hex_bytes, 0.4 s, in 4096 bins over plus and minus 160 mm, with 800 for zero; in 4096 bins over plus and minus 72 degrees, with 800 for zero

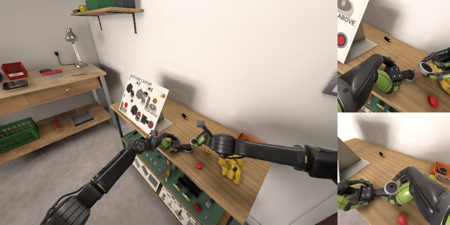R 134 493 462, -50 81 29, 51 1 86, 29, tips 15 17 124, 15 76 126, 6 45 63, -10 43 56, -22 42 51. L 37 544 485, 82 57 -6, -9 1 -100, 45, tips 17 -17 124, 25 -77 125, 8 -77 125, -10 -43 56, -22 -41 51. Base. Camera 575, 0 56 83, 100 0 0

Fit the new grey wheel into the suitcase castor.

8B180892F800800800DD28008008008008008008008008008008008008008008007FD7FF7FD800800800AFE800800800800800800800800800800800800800800800800800800
